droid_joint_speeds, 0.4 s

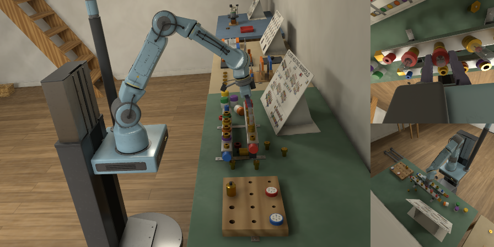R joints -25 29 -26 102 5 49 -21, 590 55 985, 20 0 -98, 0 -100 0, 29. Torso joints 488. Base. Camera 538 -1336 1591, -15 89 -44, 99 11 -11

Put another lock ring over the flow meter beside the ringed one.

[0.02, 0.04, 0.03, 0.04, 0.06, -0.10, 0.00, 0.99, 0.000, 0.000, 0.000, 0.000]
